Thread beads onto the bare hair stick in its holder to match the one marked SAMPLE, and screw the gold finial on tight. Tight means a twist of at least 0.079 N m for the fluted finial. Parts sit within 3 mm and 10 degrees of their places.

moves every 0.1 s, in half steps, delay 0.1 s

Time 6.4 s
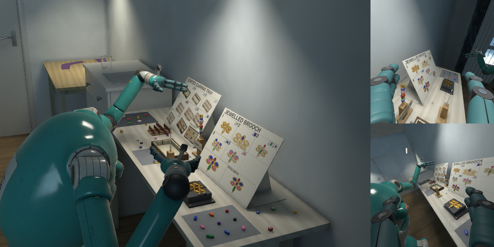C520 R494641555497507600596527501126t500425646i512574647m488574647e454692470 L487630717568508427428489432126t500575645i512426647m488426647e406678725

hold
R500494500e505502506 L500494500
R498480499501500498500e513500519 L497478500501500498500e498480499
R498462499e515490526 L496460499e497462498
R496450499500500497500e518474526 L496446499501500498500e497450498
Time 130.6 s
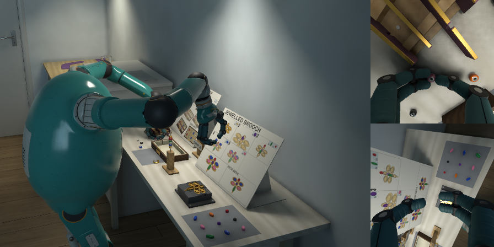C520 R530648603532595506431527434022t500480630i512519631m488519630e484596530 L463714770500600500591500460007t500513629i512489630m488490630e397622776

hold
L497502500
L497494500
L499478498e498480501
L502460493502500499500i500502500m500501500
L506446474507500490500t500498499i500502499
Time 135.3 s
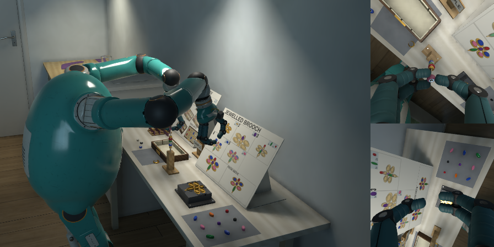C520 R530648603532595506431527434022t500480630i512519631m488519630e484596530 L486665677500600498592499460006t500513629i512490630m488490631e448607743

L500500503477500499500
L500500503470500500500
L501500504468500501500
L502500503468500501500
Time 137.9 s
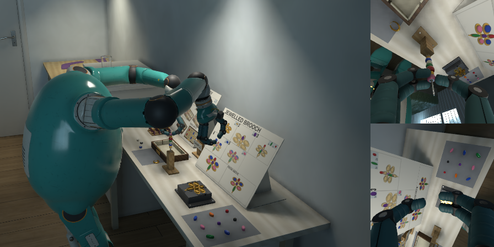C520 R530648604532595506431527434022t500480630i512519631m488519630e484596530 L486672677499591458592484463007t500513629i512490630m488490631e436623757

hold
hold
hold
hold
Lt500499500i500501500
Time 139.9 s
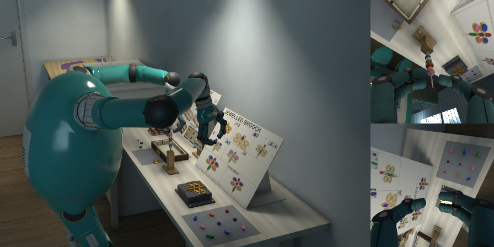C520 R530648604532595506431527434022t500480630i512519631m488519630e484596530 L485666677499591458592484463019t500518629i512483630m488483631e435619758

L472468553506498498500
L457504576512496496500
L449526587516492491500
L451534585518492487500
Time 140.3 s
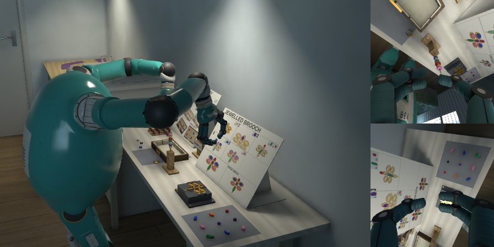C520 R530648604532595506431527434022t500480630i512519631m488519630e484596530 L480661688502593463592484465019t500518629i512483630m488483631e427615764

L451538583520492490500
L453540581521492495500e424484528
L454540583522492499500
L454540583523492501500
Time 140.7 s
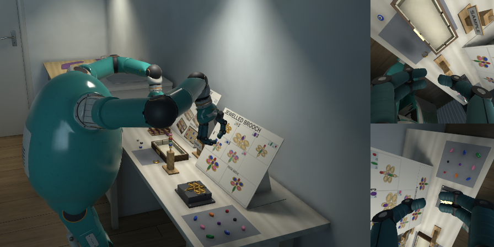C520 R530648604532595506431528434022t500480630i512519631m488519630e484595530 L468670709512597479593482469019t500518629i512483630m488483631e405612774

L453544581523490501500
L454542583523490501500
L454542583523492501500
L453542581522492499500
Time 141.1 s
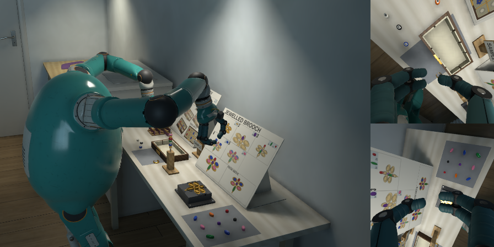C520 R530648604532595506431527434022t500480630i512519631m488519630e484596530 L460678726512599494595487472019t500518629i512483630m488483631e395611776

L455542580518492497500
L454542583514492499500
L456546582506492505500
L457548581498494511500
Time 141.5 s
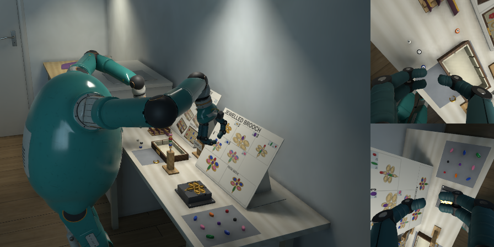C520 R530648604532595506431528434022t500480630i512519631m488519630e484596530 L448689746513599509597490477019t500518629i512483630m488483631e377609777

L461552573491496514500
L469552562488496514500e492500499
L479546543491496511500
L489536523495498506500
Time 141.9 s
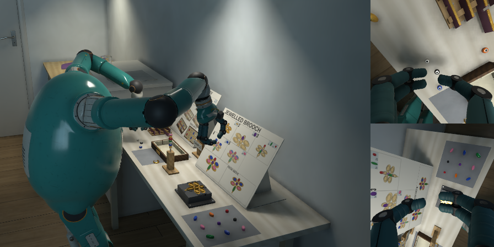C520 R530648604532595506431527434022t500480630i512519631m488519630e484596530 L441699760503600503598497481019t500518629i512483630m488483631e374609776

L496522508
L497508502498500501500
hold
hold
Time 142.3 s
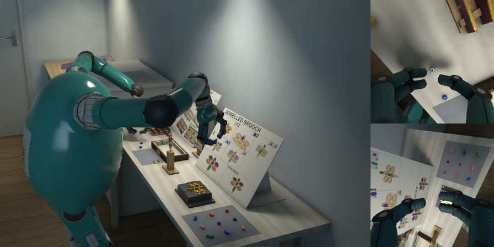C520 R530648604532595506431527434022t500480630i512519631m488519630e484596530 L440704763500600500598500481019t500518629i512483630m488483631e375611777

hold
L502516496
L501532492
L501540492
L500536497
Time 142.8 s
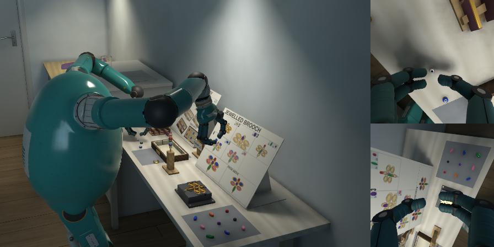C520 R530648604532595506430527434022t500480630i512519631m488519630e484596530 L440708762500600500598500481019t500518629i512483630m488483631e376614777

L500530500
L500522500
L500514500
L500508500
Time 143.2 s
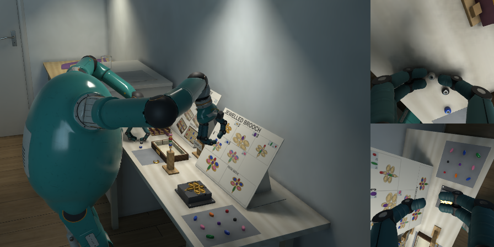C520 R530648604532595506431527434022t500480630i512519631m488519630e484596530 L440714761500600500598500481019t500518629i512483630m488483630e378617777

hold
L500506500
Lt500501501i500499501
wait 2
Lm500500501
Lt500496501i500503501m500503501
Li500504501m500504501
Lt500496501m500504501
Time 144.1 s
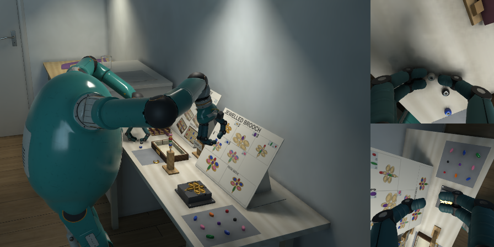C520 R530648603532595506430527434022t500480630i512519631m488519630e484596530 L440714761500600500598500481016t500517629i512484630m488484630e378617777

Lt500497500i500505500m500505500
Lt500497500i500505500m500505500
hold
Lt500502501i500499501m500504501
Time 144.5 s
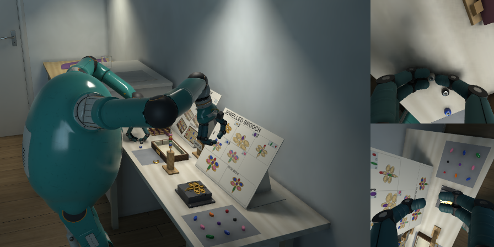C520 R530648603532595506430527434022t500480630i512519631m488519630e484596530 L440714761500600500598500481007t500513629i512489630m488489630e378617777

Lm500504501
Lm500504501
Lt500500501i500499501m500499501
Lt500499500i500501500
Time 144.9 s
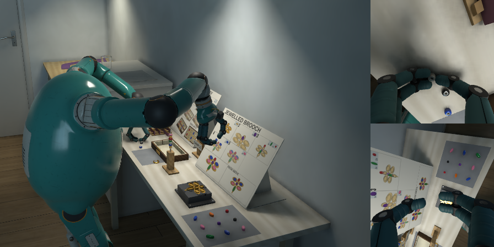C520 R530648603532595506431527434022t500480630i512519631m488519630e484596530 L440714761500600500598500481006t500514629i512489630m488493630e378617777

hold
Lt500499500m500499500
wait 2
L498498501
L498490501
L502472499
L506454491503500498500
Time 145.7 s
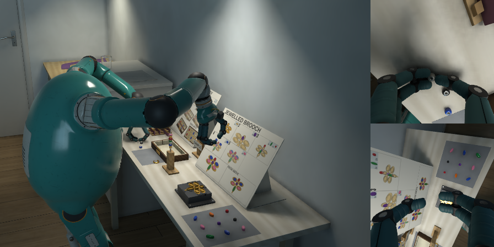C520 R530648604532595506430527434022t500480630i512519631m488519630e484596530 L440714762500600500598500481006t500513629i512489630m488492630e377616777

L513442471509500491500
L524436448514500485500
L534436431514500482500
L539440422510500483500
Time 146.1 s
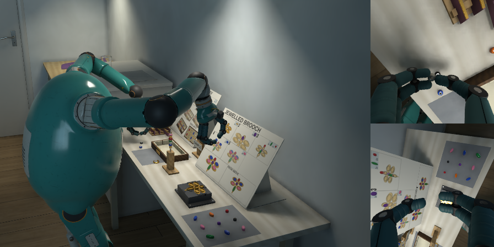C520 R530648604532595506431528434022t500480630i512519631m488519630e484596530 L444700754508599507598493481006t500513629i512489630m488492630e377611777

L544444418501500492500
L546446417496500498500e567508500
L545450415493500500500e576506496
L546450414493500500500e583508491
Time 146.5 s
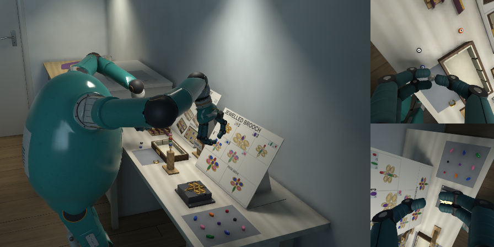C520 R530648604532595506431527434022t500480630i512519631m488519630e484595530 L453687736515599508597487481006t500513629i512489630m488492630e390613777

L545452413495500496500e585508487
L545450415495500494500
L545450415496502491500
L544450414495502486500
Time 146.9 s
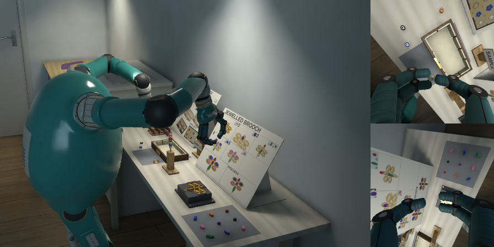C520 R530648604532595506430527434022t500480630i512519631m488519630e484595530 L463676717518598505597483482006t500513629i512489630m488492630e409614772

L544452414494500485500
L545450415495500489500
L547452416495502506500
L549454415495502524500
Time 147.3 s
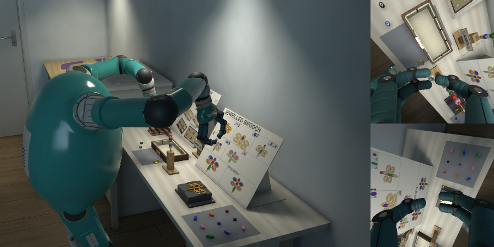C520 R530648604532595506431527434022t500480630i512519631m488519630e484595530 L473665698525597501595475482006t500513629i512489630m488492630e428612763

L547460416495500531500e599472418
L543468424498500531500
L532484442501500522500
L521498460501500512500
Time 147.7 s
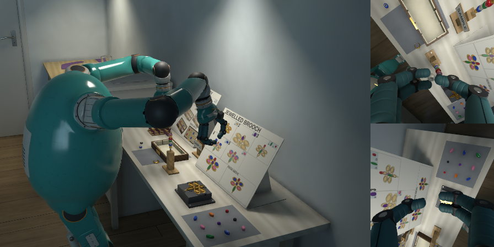C520 R530648603532595506430527434022t500480630i512519631m488519630e484596530 L482658681504600500598496482006t500513629i512489630m488492630e446608746

L509504481499500506500m500501500
L504502495
hold
hold
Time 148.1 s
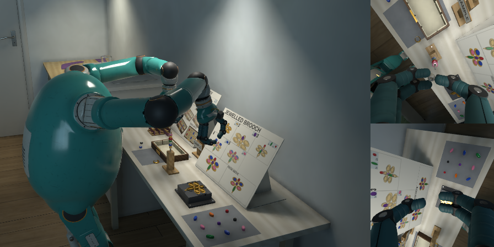C520 R530648604532595506431527434022t500480630i512519631m488519630e484596530 L484658677500600500598500482005t500513629i512489630m488493630e449608743

hold
L508510501i500502499
L514518502
L510522503
L503520500
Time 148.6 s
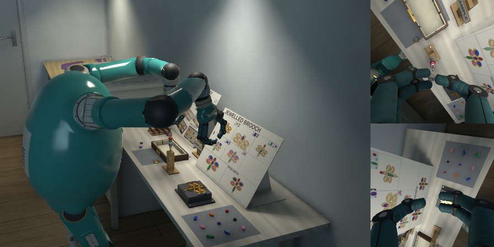C520 R530648604532595506430527434022t500480630i512519631m488519630e484596530 L486660677500600499598500482005t500513629i512489630m488493630e449610743

L502516499
L500510500
L500508500
L500508500
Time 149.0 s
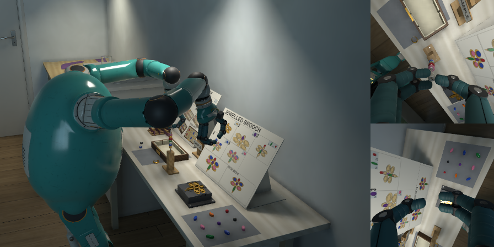C520 R530648604532595506431527434022t500480630i512519631m488519630e484596530 L486663677500600500598500482005t500513629i512489630m488493630e449611743

L500508500
hold
L500502500
hold
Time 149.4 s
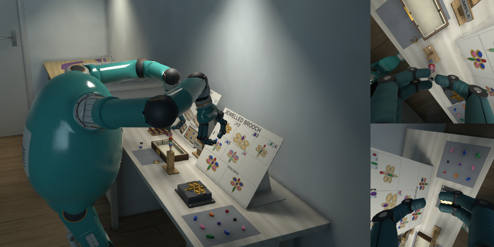C520 R530648604532595506431527434022t500480630i512519631m488519630e484596530 L486665677500600499598500482005t500513629i512489630m488493630e449612743

hold
L500510500
L500520500
L500526500
L500522500
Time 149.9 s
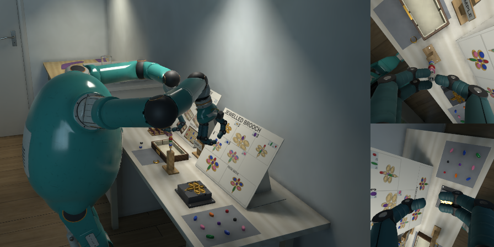C520 R530648604532595506431527434022t500480630i512519631m488519630e484596530 L486668677500600499598500482005t500513629i512489630m488493630e449613743

L499514498
hold
L500500500
hold
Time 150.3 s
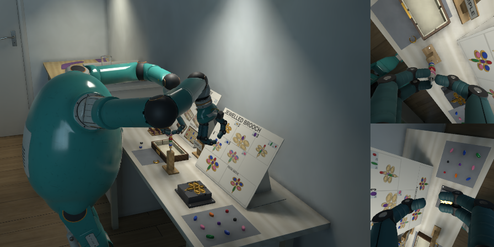C520 R530648604532595506431527434022t500480630i512519631m488519630e484596530 L486670677500600499598500482005t500513629i512489630m488493630e449615743

Li500501500
hold
Lt500501500i500499500m500499500
Lt500503500i500498500m500497500
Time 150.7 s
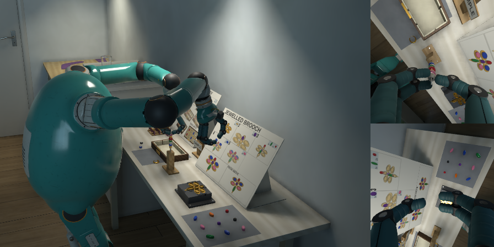C520 R530648604532595506431527434022t500480630i512519631m488519630e484596530 L486670677500600499598500482005t500513629i512489630m488493630e449615743

Lt500504500i500496500m500496500
Lt500505500i500495500m500495500
Lt500504500i500495500m500491501
Li500496500
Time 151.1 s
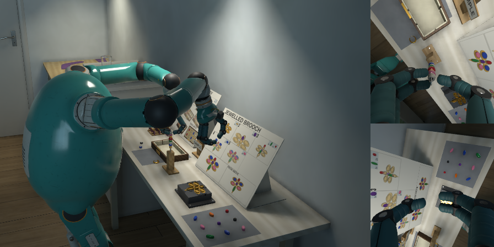C520 R530648604532595506431527434022t500480630i512519631m488519630e484596530 L486670677500600499598500482014t500518629i512485630m488489630e449615743

hold
hold
Lm500499500
L500498500
L500494500
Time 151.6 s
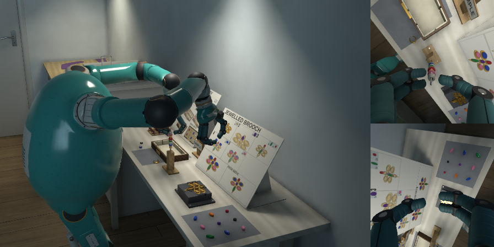C520 R530648604532595506431527434022t500480630i512519631m488519630e484596530 L486670677500600499598500482021t500520629i512482630m488482631e449615743

L500478500
L498462504
L487454519501502494500
L474458536501506487500
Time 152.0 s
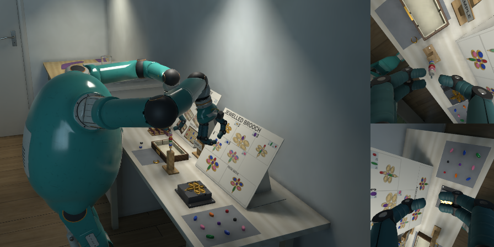C520 R530648604532595506431527434022t500480630i512519631m488519630e484596530 L485664678501600499598499481021t500520629i512482630m488482631e449612743

L461486556501510477500
L452518567500512470500
L450538571504514468500
L450546574507516472500
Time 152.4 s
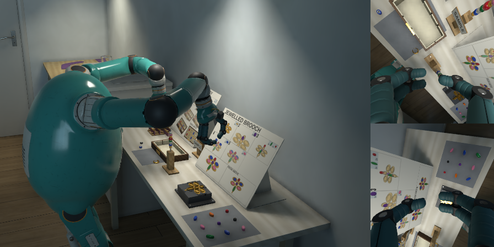C520 R530648604532595506431527434022t500480630i512519631m488519630e484596530 L477663691520598499595481474021t500520629i512482630m488482631e437611756

L448550575510518493500
L449552577509520513500
L452552577508522521500
L451554578508522521500
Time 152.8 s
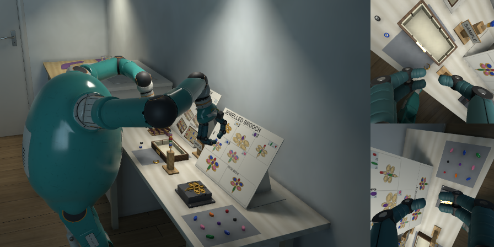C520 R530648604532595506431528434022t500480630i512519631m488519630e484596530 L466674707522598502589481459021t500520629i512482630m488482631e417615769

L449554577506520518500e429498525
L451554575503520515500e427494521
L451558575501520514500
L453560574499518513500
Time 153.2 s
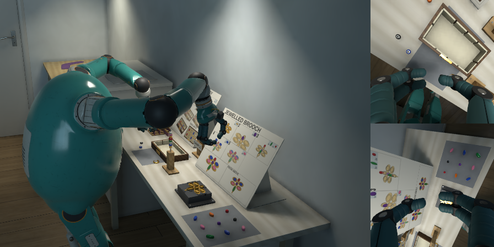C520 R530648604532595506431527434022t500480630i512519631m488519630e484596530 L455686724509600503583494445021t500520629i512482630m488482631e401615775

L458562568498516511500
L464560556497514510500
L477552537498508507500
L488540521498504504500
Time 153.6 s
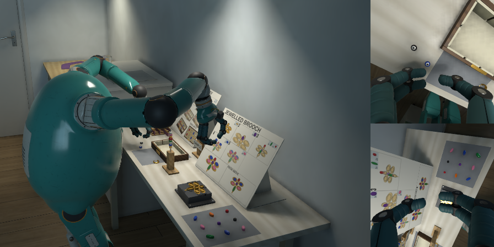C520 R530648604532595506431528434022t500480630i512519631m488519630e484596530 L447699738501600501577499436021t500520629i512482630m488482631e388616777

L496522508
L497508502501502502500
hold
hold
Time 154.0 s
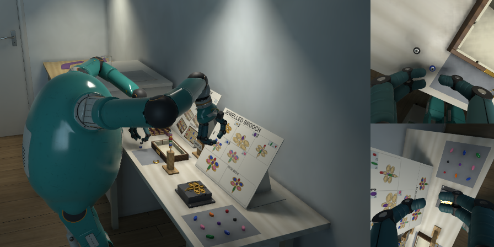C520 R530648604532595506430527434022t500480630i512519631m488519630e484596530 L445704739500600500576500435021t500520629i512482630m488482631e387618777

hold
L502516499
L500532497
L500540497
L502536499
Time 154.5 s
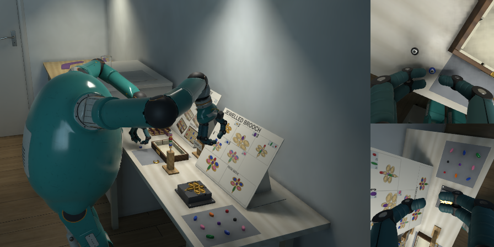C520 R530648604532595506431527434022t500480630i512519631m488519630e484596530 L446709739499600500576501435021t500520629i512482630m488482631e389621777

L500530500
L500522500
L499514498
L500508500
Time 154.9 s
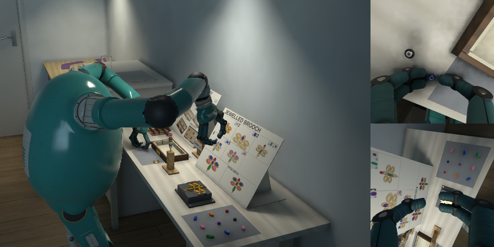C520 R530648604532595506431527434022t500480630i512519631m488519630e484596530 L446714739500600500576500435021t500520629i512482630m488482631e389624777

hold
Lt500500501
Li500500501
Lm500499501
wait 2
Lt500496501i500505501m500504501
hold
Lt500496500i500505500m500505500
